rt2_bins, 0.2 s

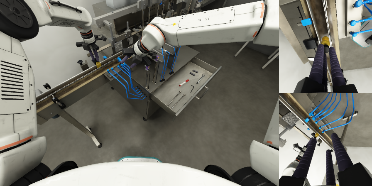R 610 75 1110, 33 52 -79, -44 -66 -62, 50. L 750 310 1015, 0 0 -100, -70 -72 0, 19. Camera 124 1 1514, 57 1 -82, 2 -100 0

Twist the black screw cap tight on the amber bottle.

0 128 128 128 128 128 128 146 128 128 128 128 128 128 233
